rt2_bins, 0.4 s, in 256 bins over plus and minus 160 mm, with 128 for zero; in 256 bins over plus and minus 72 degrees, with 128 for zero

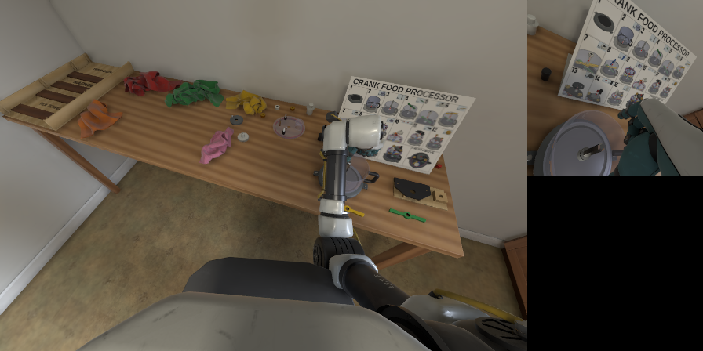R 527 -274 153, 0 0 -100, 74 -67 0, 71, tips 15 -12 123, 15 106 124, 6 43 74, -10 40 66, -21 39 60. Base. Head 4 56. Camera 63 2 687, 56 4 -83, 7 -100 0

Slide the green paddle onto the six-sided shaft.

0 96 76 110 131 126 129 147 128 144 120 128 113 122 128 128 128 128 128 128 128 128 128 128 128 128 128 128
